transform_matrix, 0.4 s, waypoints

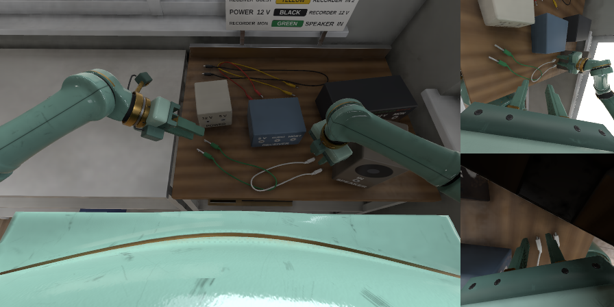R 371 -267 817, 5 -9 -100, -91 -40 -1, 34. L 360 90 967, 3 -72 -69, -19 -68 70, 35. Base. Head 0 66. Camera 107 0 1409, 41 0 -91, 1 -100 0
right matrix: 0.402 -0.914 0.047 0.371 -0.910 -0.405 -0.087 -0.267 0.099 -0.008 -0.995 0.817; gripper: 0.034
left matrix: 0.981 -0.189 0.035 0.360 -0.106 -0.684 -0.721 0.090 0.160 0.704 -0.692 0.967; gripper: 0.035
base: 0.000 0.000 0.000
head: 0.008 1.146

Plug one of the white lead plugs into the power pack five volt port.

right matrix: 0.404 -0.913 0.051 0.371 -0.909 -0.407 -0.087 -0.266 0.100 -0.012 -0.995 0.813
left matrix: 0.981 -0.189 0.034 0.360 -0.107 -0.684 -0.722 0.090 0.160 0.705 -0.691 0.967
